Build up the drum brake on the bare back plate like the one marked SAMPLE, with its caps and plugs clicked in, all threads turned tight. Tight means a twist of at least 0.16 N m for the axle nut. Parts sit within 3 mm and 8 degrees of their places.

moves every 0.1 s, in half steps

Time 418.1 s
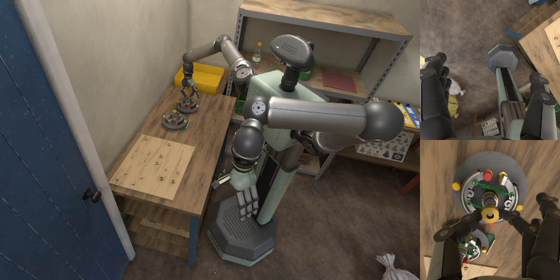C544 R481758629501600501600499504022t500479644i523577645m500519646r477578645e534643596 L534662351500600500448500585126t500576645i523426647m500426647r477426647e610587357

R502498500500618500500e519526509
R502498500500616500500
R502496500500618500500
R502496500500616502500
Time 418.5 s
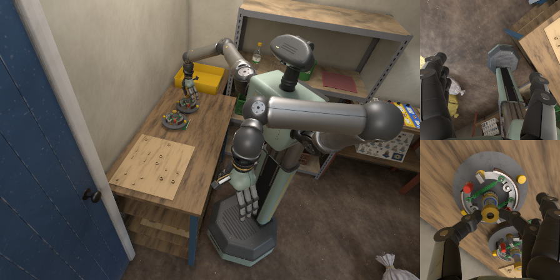C544 R481758629501600501566501425022t500480644i523577645m500520646r477578645e538648597 L534662351500600499448500585126t500576645i523426647m500426647r477426647e610587357

R502498500500616502500e519528507
R502496500500616500500
R500496500500616500500
R500498500500616500500e506528502
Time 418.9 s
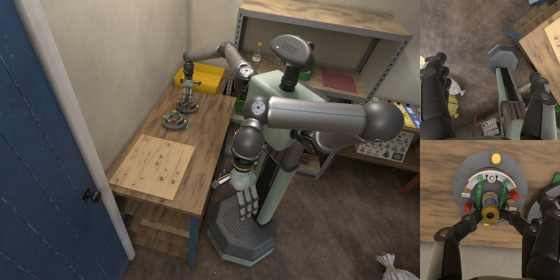C544 R481758629500600502484502401022t500480644i523577645m500520646r477578645e541654598 L534662351500600499448500585126t500576645i523426647m500426647r477426647e610587357

R500496498500618502500
R500496498500616502500
R498496500500616500500e500528498
R498496500500612500500
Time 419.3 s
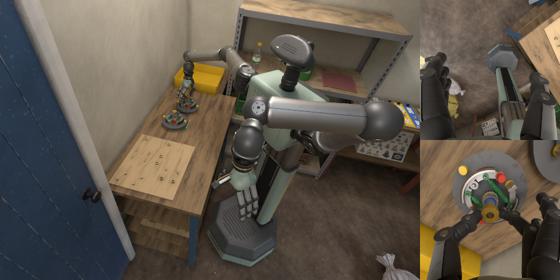C544 R481758629501600503413502450022t500479644i523577645m500519646r477578645e543660598 L534662351500600499448501585126t500576645i523426647m500426647r477426647e610587357

R498496500500612502500e498512500
R498496500500612502500e494496500
R498496500500610502500e492494501
R498496500500610502500e490492501
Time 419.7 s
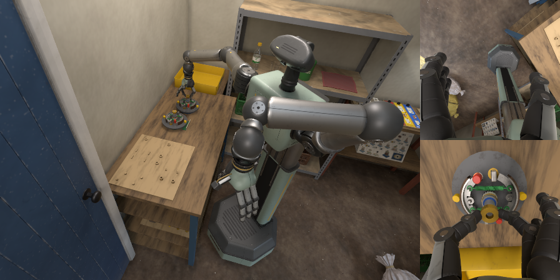C544 R481759629501600503405500532022t500479645i523577645m500519646r477578645e543661598 L534662351500600499448500585126t500576645i523426647m500426647r477426647e610587358

R498496500498610502500e490494501
R498496500498578502500
R498496500500532500500
hold
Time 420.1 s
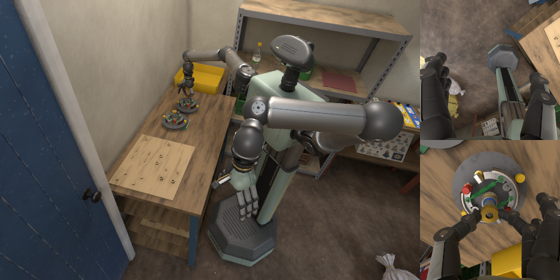C544 R481759629502600503429499571022t500479645i523577645m500518646r477578645e542661598 L534662351500600499448500585126t500576645i523426647m500426647r477426647e610588358

hold
R502498498t500510497m500488496e500494500
R504498498500494500500t500502499m500497499e498482498
R504498498500462500500t500499500m500501500e492474501
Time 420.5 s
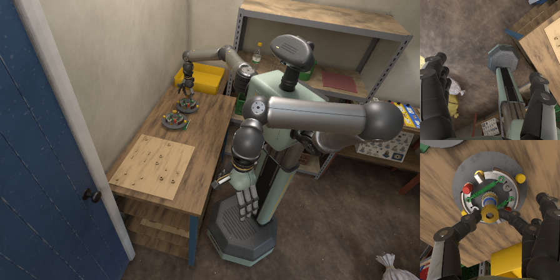C544 R481759629502600503428499570023t500479645i523577645m500519646r477578645e542659598 L534662351500600499448501585126t500576645i523426647m500426647r477426647e610587357

R504498498500428500500
R506498500500406500500t500499500
R506498500500394500500t500499500m500500499
R506498500500388500500t500497500i500502499m500502500r500502499
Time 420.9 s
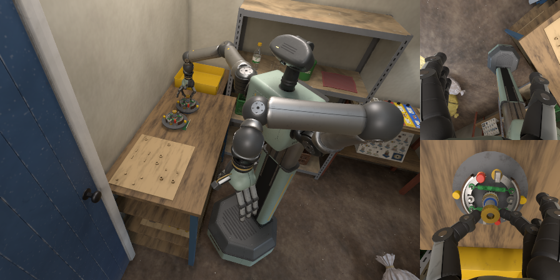C544 R481759629501600503400501500027t500477645i523577645m500522646r477578645e540653598 L534662351500600499448501585126t500576645i523426647m500426647r477426647e610587357

R504498500500384500500e490480497
R504498500498382500500t500498500m500502500
R504496500498384500500
R504496500500384502500i500506497r500506497
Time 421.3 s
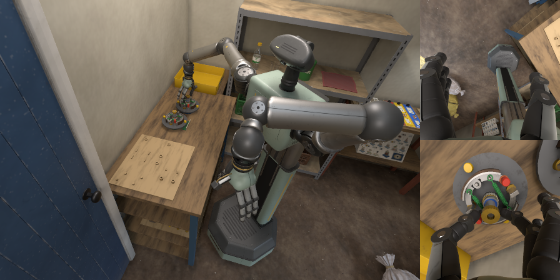C544 R482759629501600502438502422032t500474645i523579644m500524646r477580644e538648597 L534662351500600499448501585126t500576645i523426647m500426647r477426647e610587357

R504498500500386502500i500512494r500514492
R504498500500386500500i500518489r500516490e488484495
R504498500500384500500i500516490r500515490
R502498500500384500500i500511492r500511492
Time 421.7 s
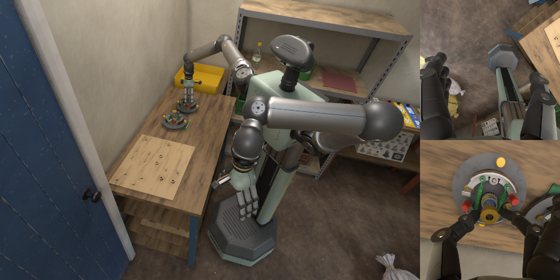C544 R482759629501600501520501402032t500474645i523597634m500524646r477596634e535643596 L534662351500600499448501585126t500576645i523426647m500426647r477426647e610587357

R502498500500382500500i500507494r500507494
R502498500498384502500i500503497r500504497
R504498500498386502500i500504496
R504496500500384500500i500504496e483486491
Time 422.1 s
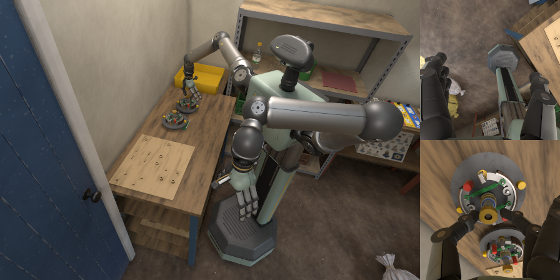C544 R482759629501600501589499454032t500474645i523598633m500524646r477602629e531638594 L534662351500600499448501585126t500576645i523426647m500426647r477426647e610587357

R502496500500384500500
R502498500498384502500
R504498498498384502500
R502496498500382502500
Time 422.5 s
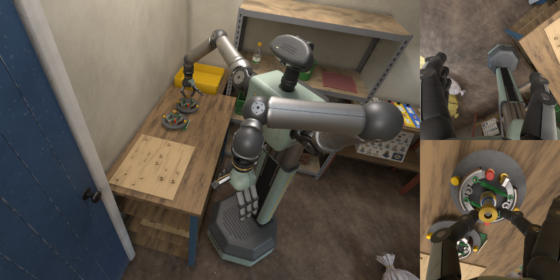C544 R481759629502600501596498529033t500474645i523598633m500524646r477602630e527635591 L534662351500600499448501585126t500576645i523426647m500426647r477426647e610587357

R502498500500384500500i500504496e481490489
R504498500500386500500t500501500i500505496m500499500r500501499
R502498500498384502500t500505499i500504497m500492498r500499501
R502496498498406502500t500501500i500505496m500499500r500501499
